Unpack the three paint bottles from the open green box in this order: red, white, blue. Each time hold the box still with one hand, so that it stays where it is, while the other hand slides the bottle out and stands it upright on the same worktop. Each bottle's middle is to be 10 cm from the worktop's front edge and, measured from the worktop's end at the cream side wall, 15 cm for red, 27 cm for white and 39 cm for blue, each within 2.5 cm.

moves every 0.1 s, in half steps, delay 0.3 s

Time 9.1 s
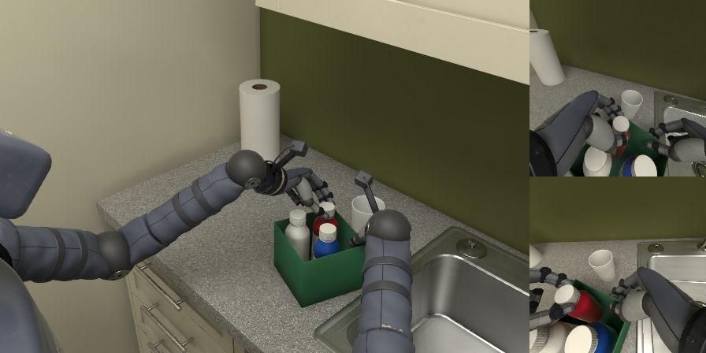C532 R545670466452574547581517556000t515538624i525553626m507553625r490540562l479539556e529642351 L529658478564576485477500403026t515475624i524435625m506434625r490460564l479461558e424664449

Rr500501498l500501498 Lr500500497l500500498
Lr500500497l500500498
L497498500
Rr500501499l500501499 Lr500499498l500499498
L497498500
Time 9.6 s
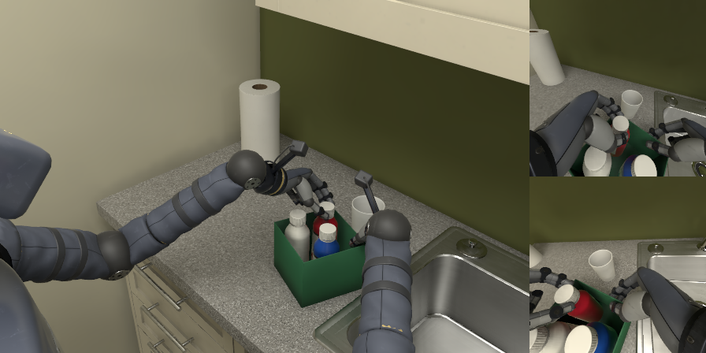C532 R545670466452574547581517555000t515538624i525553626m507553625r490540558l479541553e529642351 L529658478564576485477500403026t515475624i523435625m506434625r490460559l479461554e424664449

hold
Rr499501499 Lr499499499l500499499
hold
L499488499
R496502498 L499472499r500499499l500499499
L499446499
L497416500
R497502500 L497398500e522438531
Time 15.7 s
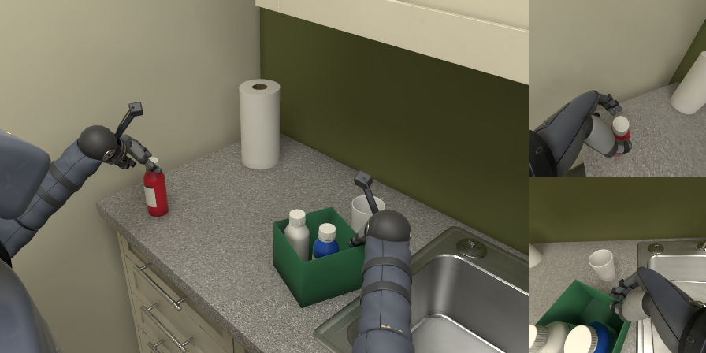C532 R545670466452574547581517556000t516538624i525553626m507553626r490542557l478542552e529642351 L430659527554577534553500415058t515489625i524417625m507417625r490460565l479461559e361668452

L503434497
L513420491500502500500
L540436473500508500500e532470533
L566466454499514501500e540484524
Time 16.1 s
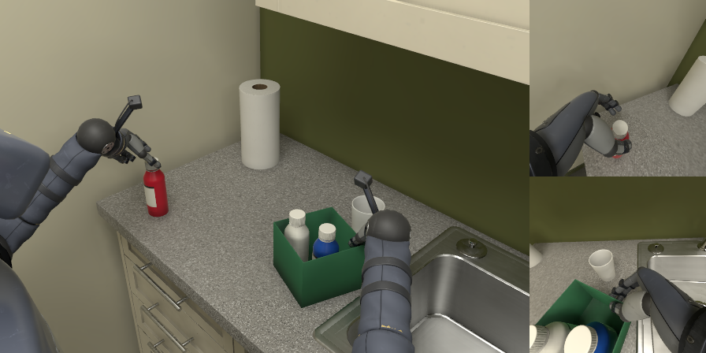C532 R545670466452574547581517556000t516538624i525553626m507553626r490542557l478542552e529642351 L430652527554577534553500415058t515489625i524417625m507417625r490460566l479461560e363665456

L583488442500516500500e547500514
L588498440500518500500
L590502439500518500500
L588504440500516500500
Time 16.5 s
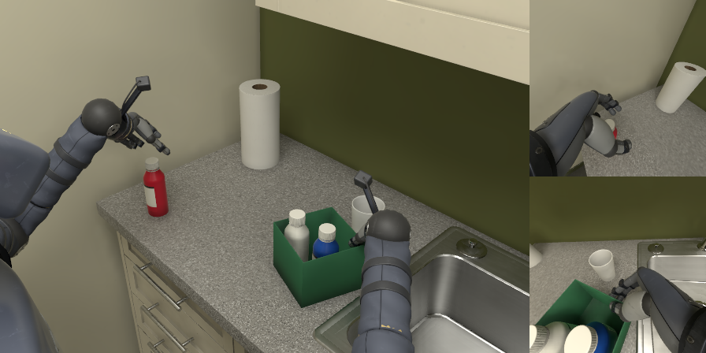C532 R545670466452574548581517556000t516538624i525553626m507553626r490542557l478542552e529642351 L442643518556577529546500411058t515489625i524417625m507417625r490460566l479461560e371661461

L588504440500518500500
L588504440500518500500e561504499
L588504440499518499500e561502496
L587504441499516499500e564502494
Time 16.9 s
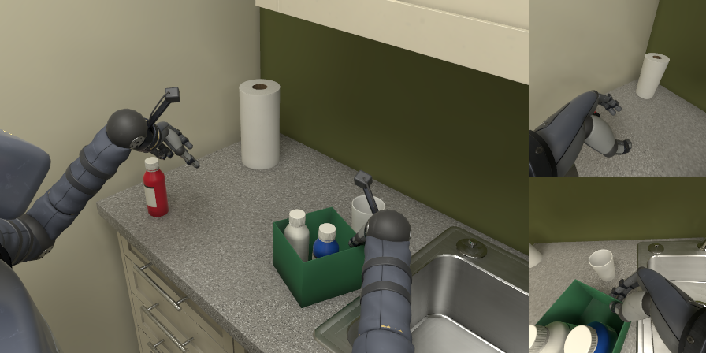C532 R545670466452574547581517556000t516538624i525553626m507553626r490542557l478542552e529642351 L461643505559578522534500406058t515489625i524417625m507417625r490460566l479461560e385663461

L587504441500516500500
L588502440500518500500
L588502440500518500500
L587504441500518500500
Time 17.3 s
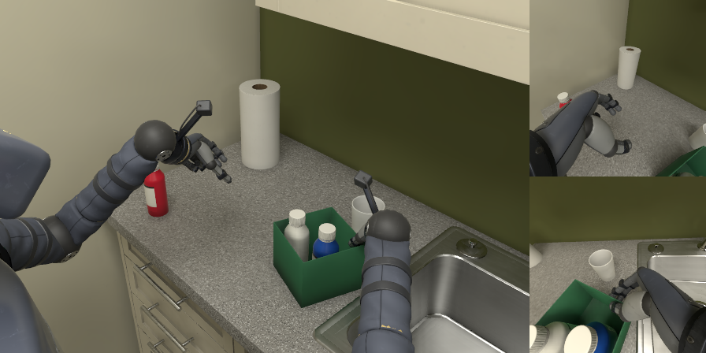C532 R545670466452574547581517556000t516538624i525553626m507553626r490542557l478542552e529642351 L480644491561578514523500403058t515489625i524417625m507417625r490460566l479461560e398664460

L585504443500516500500e560492484
L580502445500516500500
L562502458499512499500
L540502473499508499500
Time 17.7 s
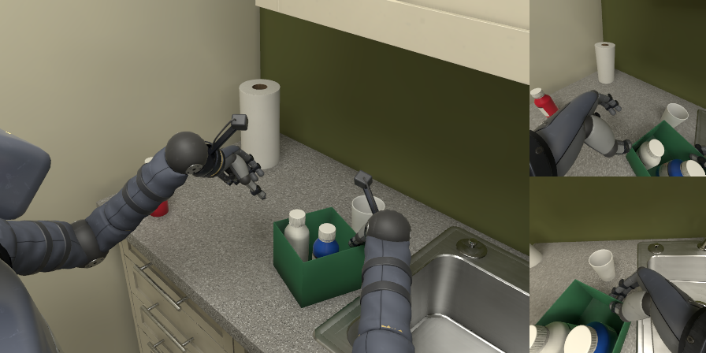C532 R545670466452574547581517556000t516538624i525553626m507553626r490542557l478542552e529642351 L499645478562578506510500401058t515489625i524417625m507417625r490460566l479461560e413663456

L518500487
hold
hold
hold
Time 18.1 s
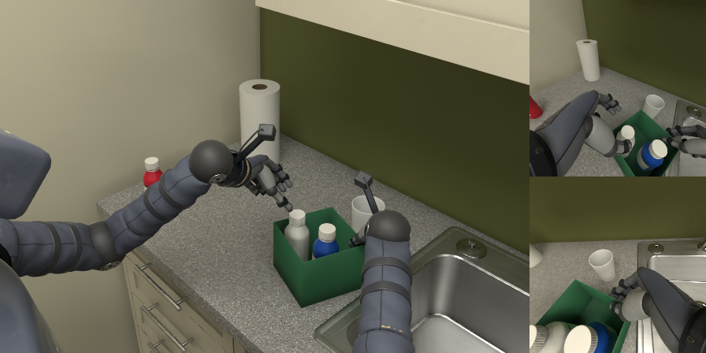C532 R545670466452574547581517556000t516538624i525553626m507553626r490542557l478542552e529642351 L509645471563578502504500400058t515489625i524417625m507417625r490460566l479461560e420662453

hold
L510510502t500496500i500504500m500504500
L520524501t500495500i500505500m500505500
L524542500i500505500m500505500
L521550500t500496500i500505500m500505500
L511548501t500496500i500505500m500506500
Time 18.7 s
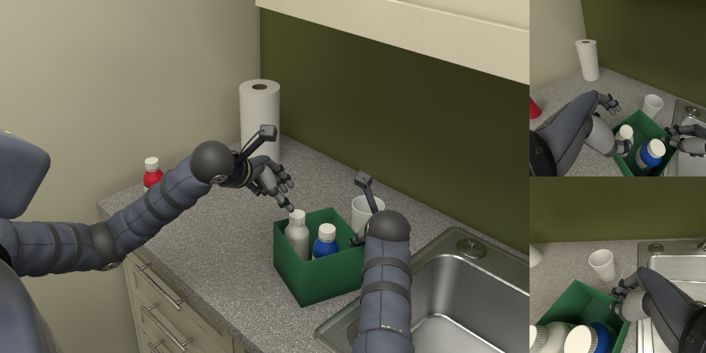C532 R545670466452574547581517556000t516538624i525553626m507553626r490542557l478542552e529642351 L510647471563578502504500400054t515488625i524419625m507419626r490460566l479461560e420663453

L503536500t500496500i500505500m500505500e485512498
L497522500t500496500i500505500m500506500
Lt500496500i500504500m500506500
Lt500495500i500505500m500506500
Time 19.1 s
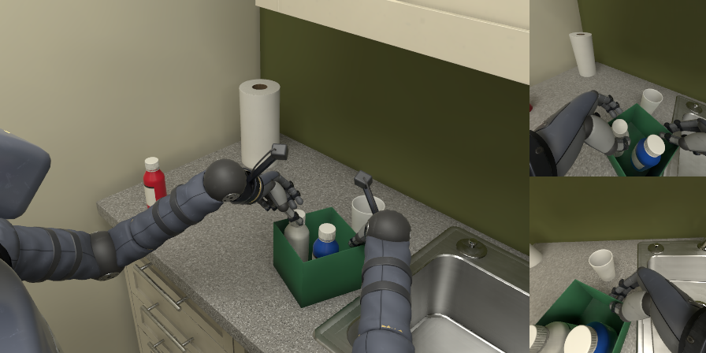C532 R545670466452574547581517556000t516538624i525553626m507553626r490542557l478542552e529642351 L514657471563578502504500400042t515483625i524426625m507426626r490460566l479461560e418667450

L500498500t500495500i500504500m500506500
Lt499495500i500505500m500506500
Lt500500499i500505500m500501499
Li500502500
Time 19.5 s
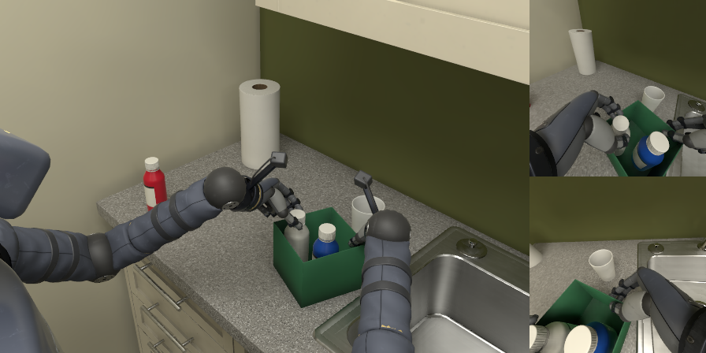C532 R545670466452574547581517556000t516538624i525553626m507553626r490542557l478542552e529642351 L514658471563578502504500400031t515478625i524432625m507432626r490460566l479461560e417667451

Lt501489498i500502499m500506498l500500499
Lt501481496i499505498m499509497r500500497l500500497
Li499506498m499509497l501500497
Li499507498m499510497r500500497
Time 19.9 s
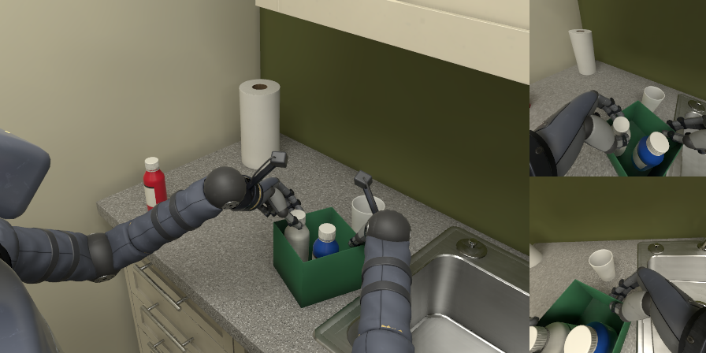C532 R545670466452574547581517556000t516538624i525553626m507553626r490542557l478542552e529642351 L514658471563578502504500400029t515478624i524435626m507434625r490460566l479461559e418667451

Lr500500497l501499498
L500496500l500500498
L500482500r500500497l500500498
L500460500t502484496r500500497l500500498
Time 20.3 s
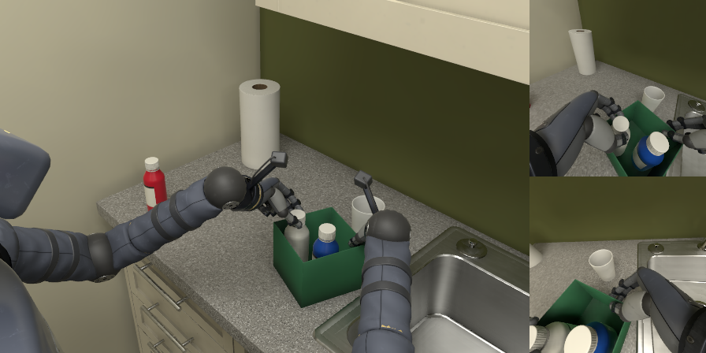C532 R545670466452574547581517556000t516538624i525553626m507553626r490542557l478542552e529642351 L514658471563578502504500400026t515476624i524434625m506434626r490460562l479460556e418667451

L500428500t502482495i499507498m500510496l500499498
L499404499t502480495i499508498m500511496r500499498l500499498
L497390500t502478494i498509497m500512495l500499498
L497390500r500499498e543432521
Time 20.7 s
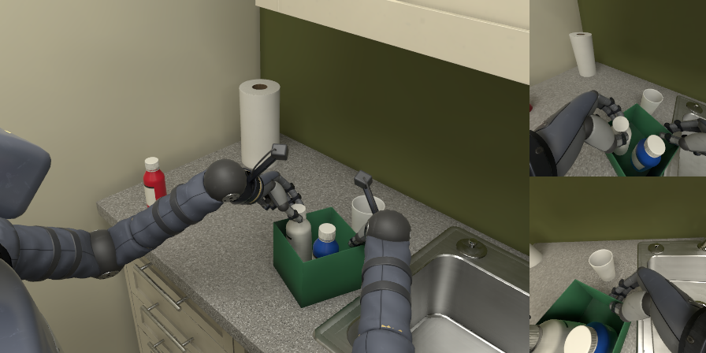C532 R545670466452574547581517556000t516538624i525553626m507553626r490542557l478542552e529642351 L514651471563578502504500400026t515475624i524435625m506435626r490460559l479460553e421663452

L490394504500498500500r499499499l500499499e536430522
L475404511500494500500r499499499e523438520
L448446525500486500500
L420490539500478500500e457500527
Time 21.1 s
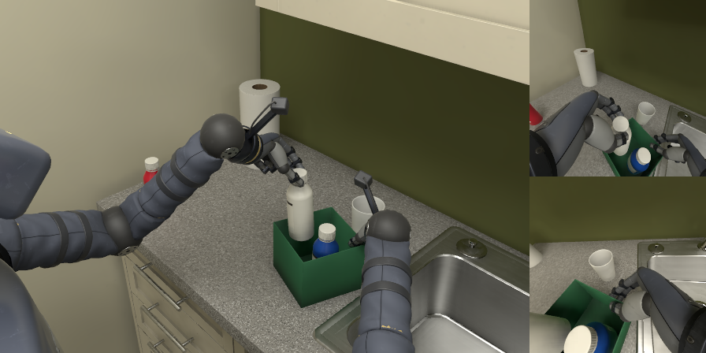C532 R545670466452574547581517556000t516538624i525553626m507553626r490542557l478542552e529642351 L513628472563578502504500400026t515475624i523435625m506435626r490459557l478459551e430650456

L405522547500474500500r500498499e414496550
L402530550499474501500e384476566
L402534547500474503500e378472558
Rt499508497i498496498m499497498 L405534544500476503500e390478539
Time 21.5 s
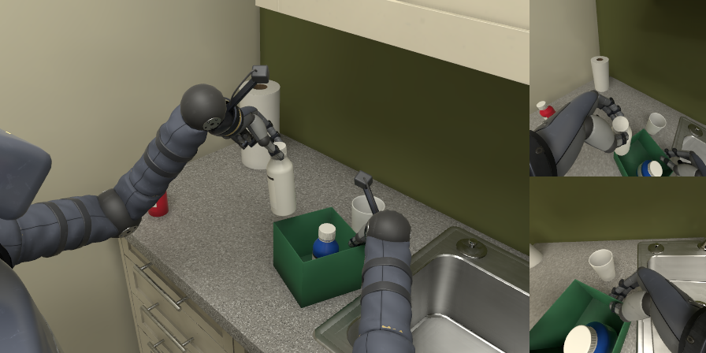C532 R545670466452574547581517556000t516538624i525553626m507553626r490542557l478542552e529642351 L499623479562578511518500402026t515475624i523435625m506435626r490458556l478458551e422646463

L408536544499476501500e398488524
L407536546499474501500e404496513
L407534546499474501500e410502505
L410536543500476503500
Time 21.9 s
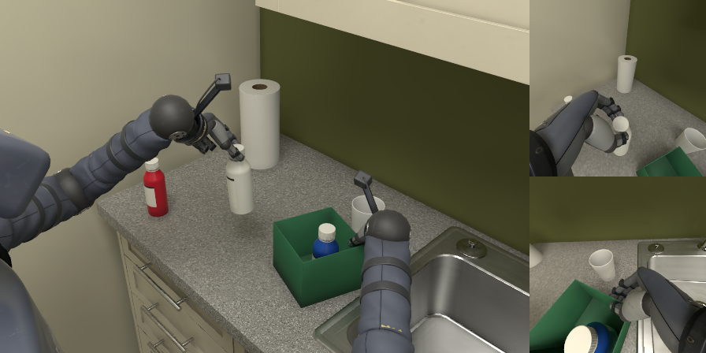C532 R545670466452574547581517556000t515538624i524553626m506553625r490542557l478542552e529642351 L478631490558578522536500407026t515475624i523435625m506435626r490457556l478458551e398642472

L417546539500480503500
L429558534499484501500
L446570527500490500500
L462574518e435510481
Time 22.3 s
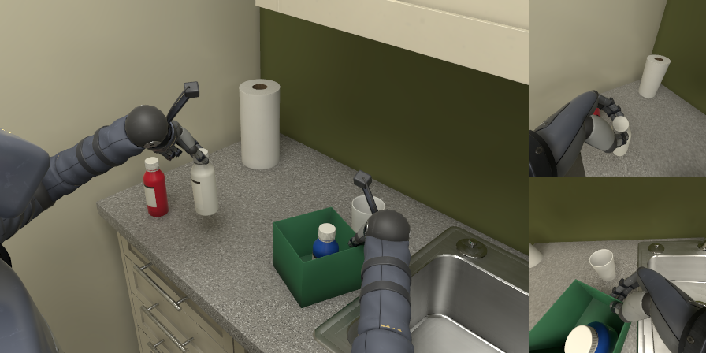C532 R545670466452574547581517556000t515538624i524554626m506553625r490542557l478542552e529642351 L459640500552579532552500414026t515475624i523435625m506435626r490457556l478458551e379643472

L478562509500498500500e455506486
L491546502e478506490
L499528501
L500514500
